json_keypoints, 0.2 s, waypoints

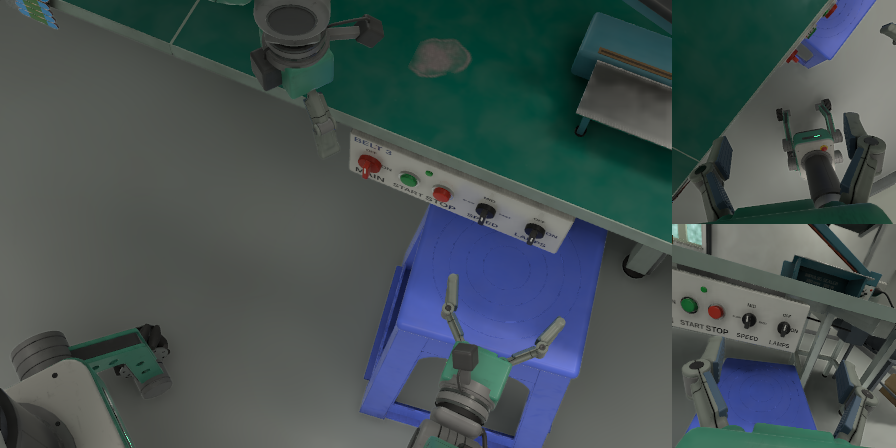R 672 -186 664, 81 58 0, 58 -81 3, 116. L 538 93 823, 0 0 -100, 0 -100 0, 116. Camera 294 -421 1770, 20 35 -91, 87 -49 0
{"right": {"points": [574.6, -256.0, 663.8, 632.4, -130.9, 661.5, 711.7, -241.2, 666.2]}, "left": {"points": [538.6, 92.4, 943.3, 538.3, 24.6, 823.2, 538.4, 160.6, 823.4]}}

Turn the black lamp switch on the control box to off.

{"right": {"points": [572.5, -257.8, 663.6, 630.0, -132.5, 661.5, 709.6, -242.7, 666.3]}, "left": {"points": [538.7, 92.6, 943.2, 538.5, 24.7, 823.1, 538.5, 160.7, 823.3]}}
